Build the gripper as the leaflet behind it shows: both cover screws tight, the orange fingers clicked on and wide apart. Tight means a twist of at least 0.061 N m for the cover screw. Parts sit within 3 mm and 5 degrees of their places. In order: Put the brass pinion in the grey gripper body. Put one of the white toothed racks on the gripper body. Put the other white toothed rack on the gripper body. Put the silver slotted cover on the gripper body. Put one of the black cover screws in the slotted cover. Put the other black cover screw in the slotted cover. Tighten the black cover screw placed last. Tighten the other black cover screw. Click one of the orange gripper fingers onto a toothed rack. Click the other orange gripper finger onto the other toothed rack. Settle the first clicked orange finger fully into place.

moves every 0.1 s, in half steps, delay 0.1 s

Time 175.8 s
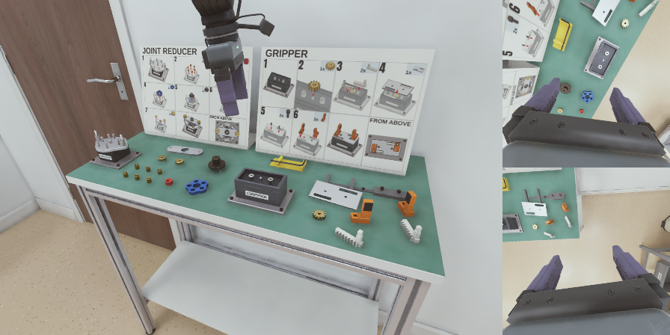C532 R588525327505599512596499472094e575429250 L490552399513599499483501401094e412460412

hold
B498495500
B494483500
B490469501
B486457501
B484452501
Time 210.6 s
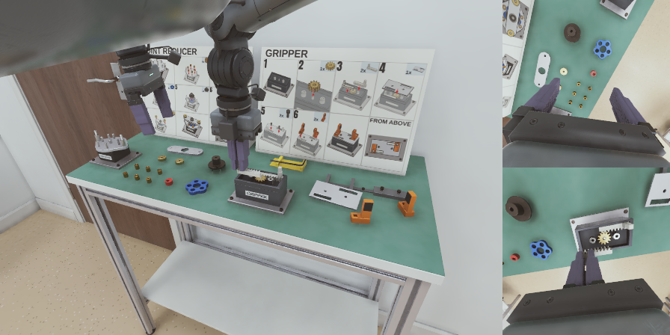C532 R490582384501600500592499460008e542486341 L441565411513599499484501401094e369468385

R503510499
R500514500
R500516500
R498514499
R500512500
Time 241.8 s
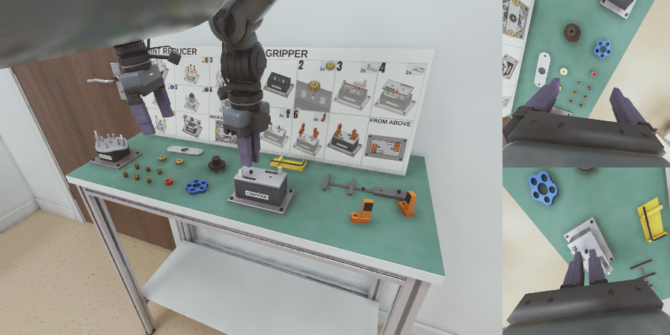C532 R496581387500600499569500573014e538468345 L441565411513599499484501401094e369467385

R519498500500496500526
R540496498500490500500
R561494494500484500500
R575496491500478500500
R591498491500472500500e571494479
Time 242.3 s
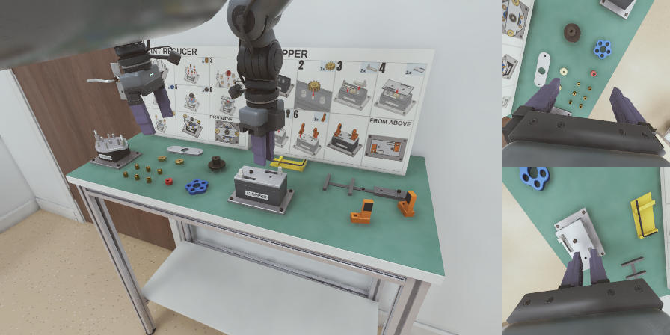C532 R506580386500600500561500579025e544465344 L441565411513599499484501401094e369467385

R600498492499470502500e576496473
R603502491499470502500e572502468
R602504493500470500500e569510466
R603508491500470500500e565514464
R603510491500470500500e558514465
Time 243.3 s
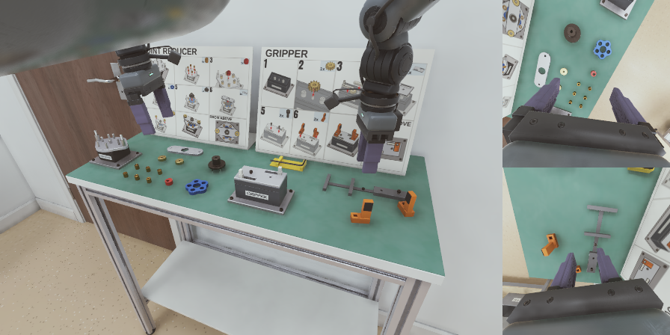C532 R563584382500600499508501600040e577468326 L441565411513599499484501401094e369468385

R580516494501476498500
R561516494501482498500
R543512498500486500500
R522506499
R507502500
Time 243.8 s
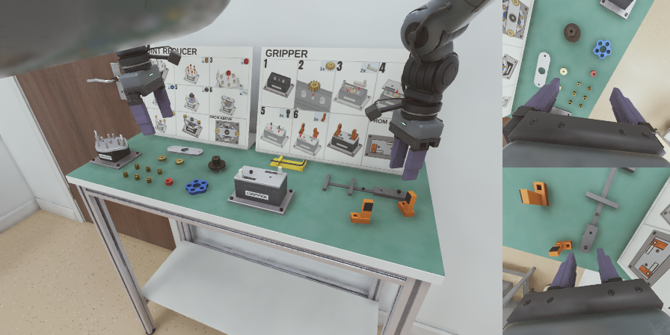C532 R581588380500600499489501599040e580470323 L441565411513599499484501401094e369468385

hold
hold
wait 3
R498510499500500500480
R498522499
R498536499
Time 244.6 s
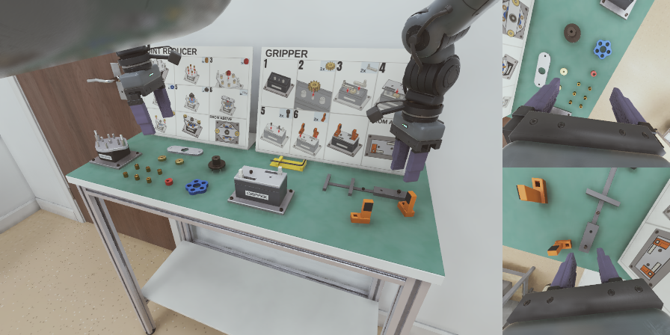C532 R581590380500600499489501599040e580471323 L441565411513599499484501401094e369468385

R498542499
R501540498
R500534500
R500522500
R500514500
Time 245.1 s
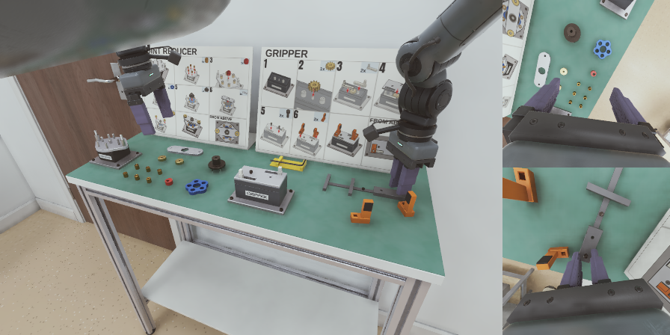C532 R580600380500600499489501599020e577478325 L441565411513599499484501401094e369468385

hold
hold
R500500500502500501480
hold
hold
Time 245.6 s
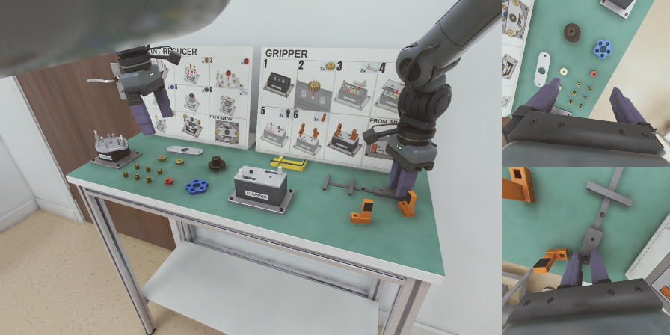C532 R581601380500600500489500599020e577480325 L441565411513599499484501401094e369468385

hold
hold
hold
hold
hold
R500486500
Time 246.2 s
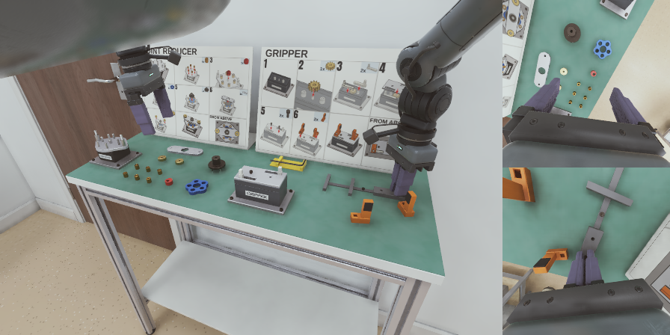C532 R581601380500600500489500599007e577480325 L441565411513599499484501401094e369468385

R500472500
R500470500
R496472500500498500500
R486460501498494499500
R474448501498490499500
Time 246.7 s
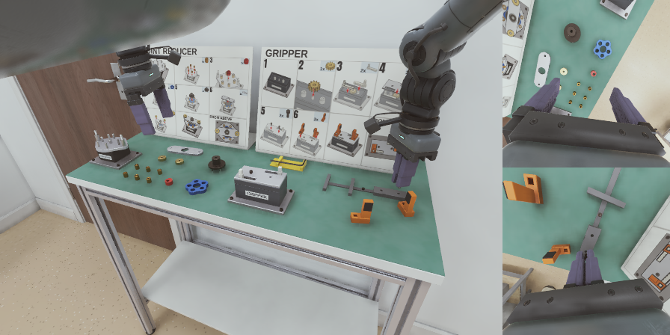C532 R580594380500600500488500599007e579475324 L441565411513599499484501401094e369468385

R459436503500486500500
R443430501499480502500
R429434502499476502500
R419440503500472500500
R410450503500468500500
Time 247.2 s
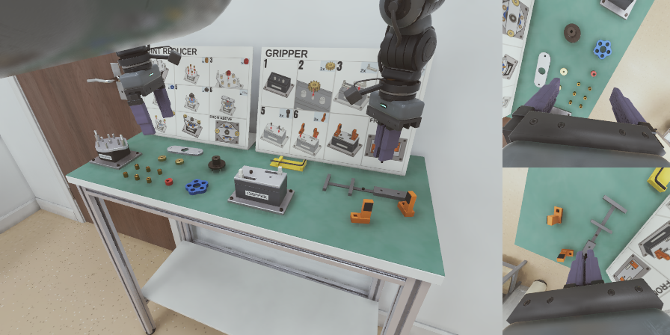C532 R562574381500600501467500594007e579458324 L441565411513599499484501401094e369468385

R406462502497466501500
R403474503497466501500
R401482502500466500500
R401492502500466500500
R402504505500466500500
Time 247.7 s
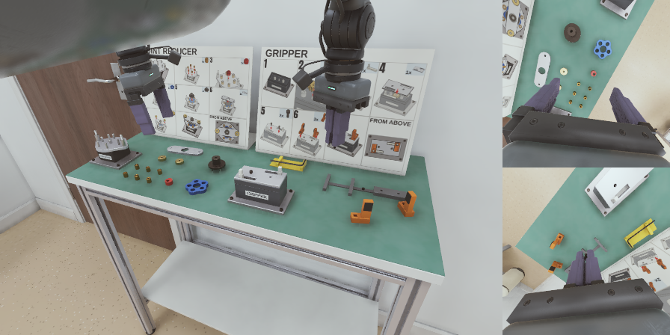C532 R538568381500600500441500581007e571453330 L441565411513599499484501401094e369468385

R403518503500466500500
R408530502502468501500
R419540503501472503500
R432544501499476502500
R448540502500482500500
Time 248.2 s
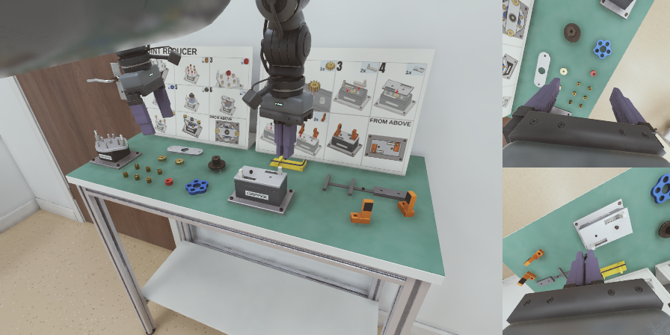C532 R513575382500600500419500559007e554457340 L441565411513599499484501401094e369468385

R464530502501488498500e459514515
R483516501500494500500
hold
hold
hold
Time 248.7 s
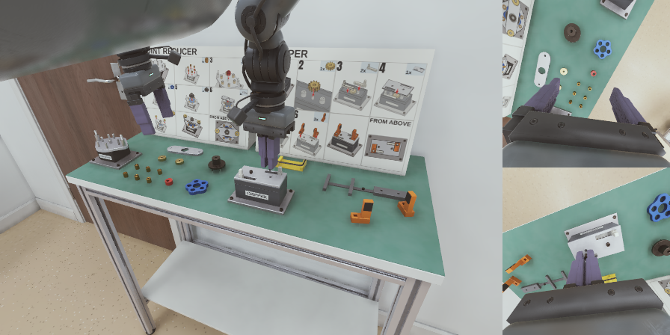C532 R507581382500600500415500553007e546461343 L441565411513599499484501401094e369468385

hold
R500500500
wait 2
R500504500
R500510500501498498500
R500514500
R500516500502500501500
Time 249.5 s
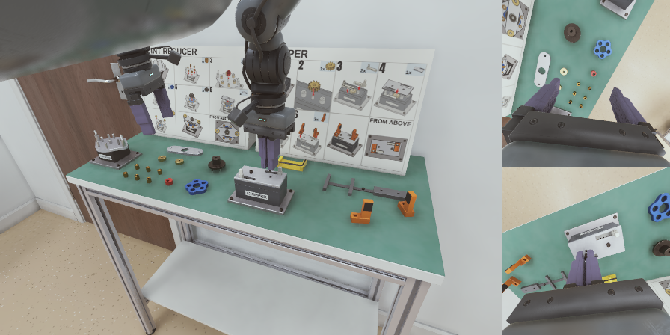C532 R506582382500600500415500552007e545462343 L441565411513599499484501401094e369468385

R502516501
R502516501e492504502
R500512500
R498508499
hold
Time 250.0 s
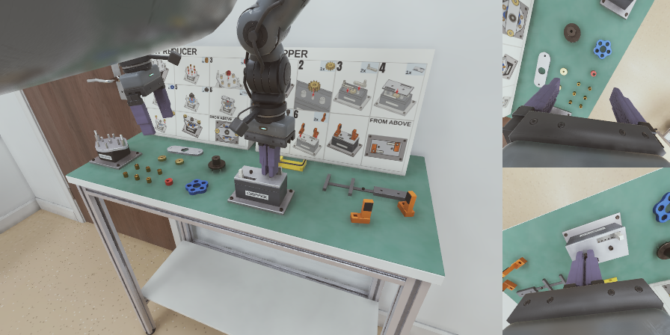C532 R507586382500600501415500552007e544464344 L440565411513599499484501401094e369468385

hold
hold
R502504501
R502508501
R500508500
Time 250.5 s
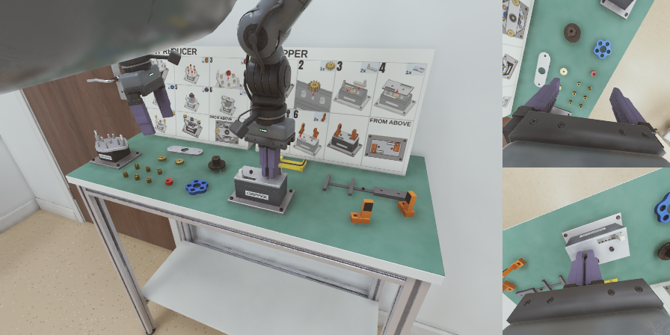C532 R507587382500600500415500552007e544464344 L441565411513599499484501401094e369468385

R499506502500508500500
R499504502500544500500
R499504502500584500500
R499502502500602500500
R499502502502604501500
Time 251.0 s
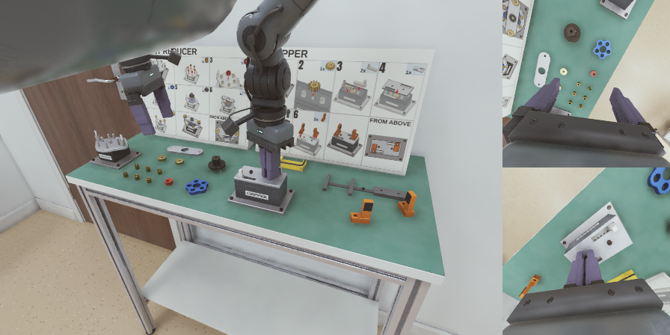C532 R507588382500600500445500583007e546468343 L441565411513599499484501401094e369468385

R499502502502604501500
R497502501502604501500
R497502501500604500500
R497502501500604500500
R497502501502604501500
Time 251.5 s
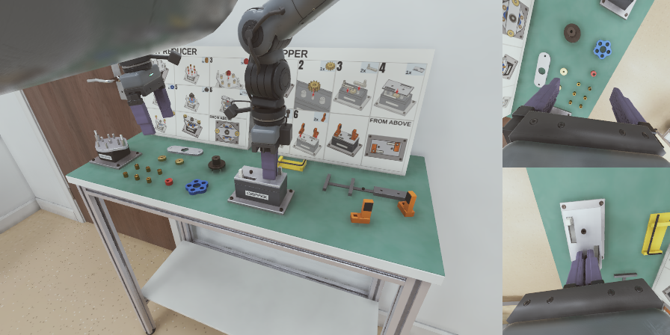C532 R507588382501600500540500592007e551477340 L441565411513599499484501401094e369468385

R497502501502604501500
R497502501501602503500
R497502501501602503500
R497502501502604501500
R497502501500604500500
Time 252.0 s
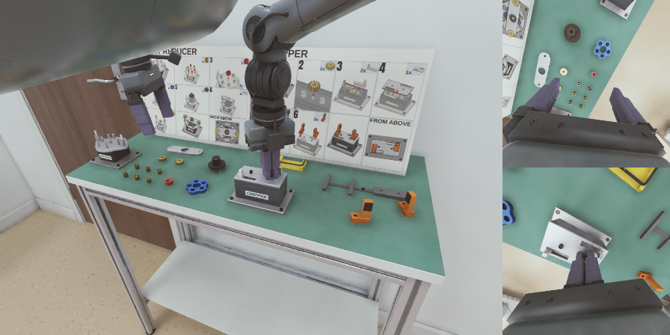C532 R507588382500600500599499516007e555487337 L441565411513599499484501401094e369468385

R497502501499602502500
R497502501502604501500e502510492
R497502501502604501500e499502497
R497502501501602503500e500500500
R497502501501604503500
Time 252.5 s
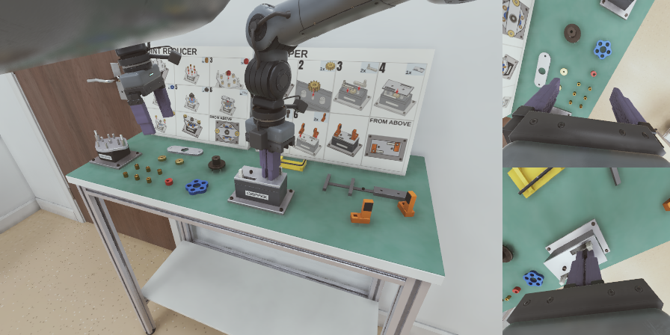C532 R507588382501600500567500426007e555491335 L441565411513599499484501401094e369468385

R497502501500604500500e497502501
R497502501500602500500e496496502
R497502501502602501500e499498502
R497502501502604501500e499500502
R497502501501602503500e500504500
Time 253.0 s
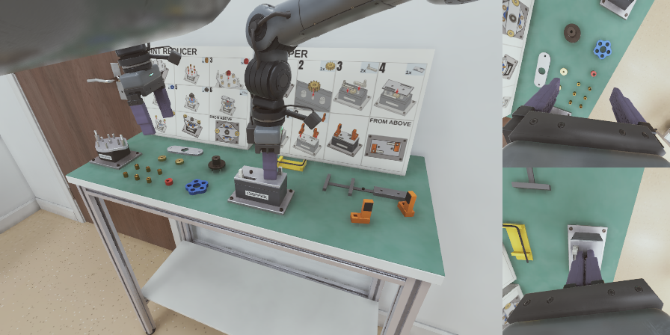C532 R507588382501600501474501403007e555492335 L441565411513599499484501401094e369468385

R497502501501602503500e500502500
R497502501500604500500e498504499
R497502501500604500500e497500501
R497502501502596501500
R497502501502558501500
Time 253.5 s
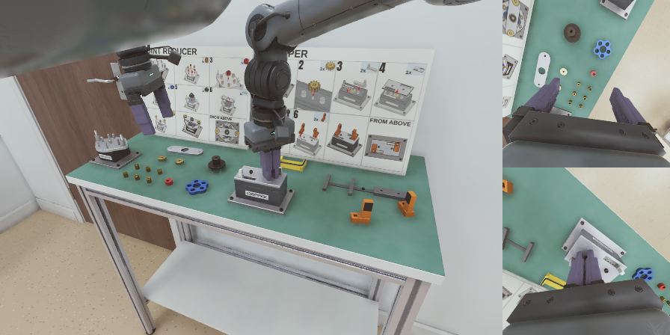C532 R507588382501600500405501469007e555492335 L441565411513599499484501401094e369468385

hold
hold
hold
R497502501499500502515
R497502501499500502507
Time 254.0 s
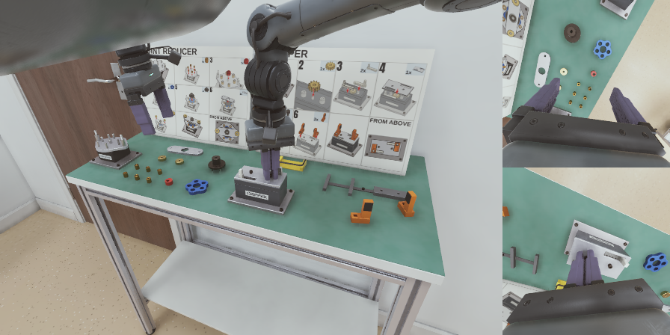C532 R507588382501600500401501486007e555493334 L441565411513599499484501401094e369468385

hold
hold
R502486501e504482505
R502464501e511458509
R501460503500476500500e507456511
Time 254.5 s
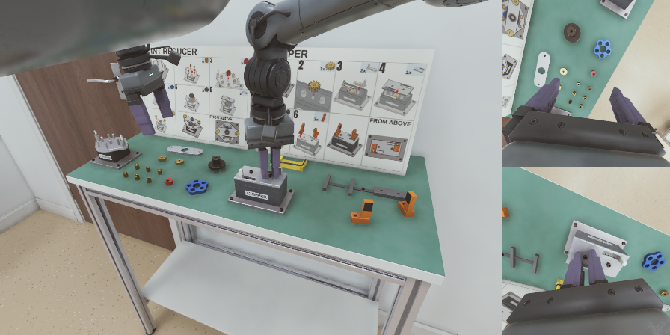C532 R507584382500600500401500486014e556489336 L441565411513599499484501401094e369468385

R500480500500434500500e500464512
R498496499500406500500
R500500500500396500500
R500500500500396500500
R500500500500398500500
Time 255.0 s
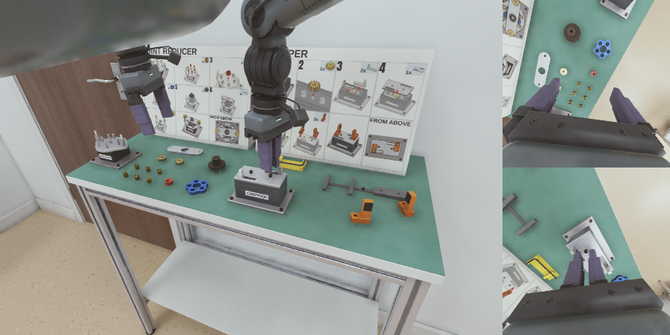C532 R507582382500600500437500423014e556482338 L441565411513599499484501401094e369468385

R500500500500398500500
R500500500501396498500
R500500500501396498500
R500500500500398500500
R500500500498398499500e482466510
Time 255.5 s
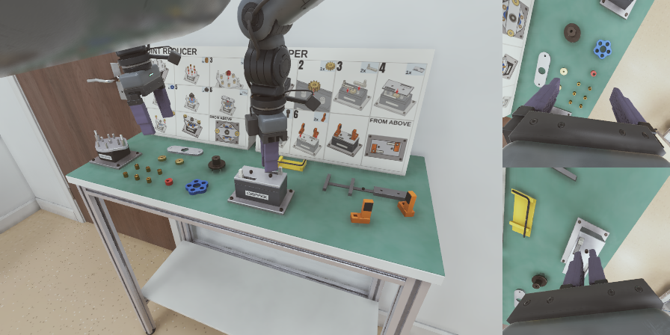C532 R507582382500600501530501405014e554475340 L441565411513599499484501401094e369468385

R500500500498396499500
R500500500500396500500
R501500498500398500500
R500500500500398500500
R499498502500396500500e492486505
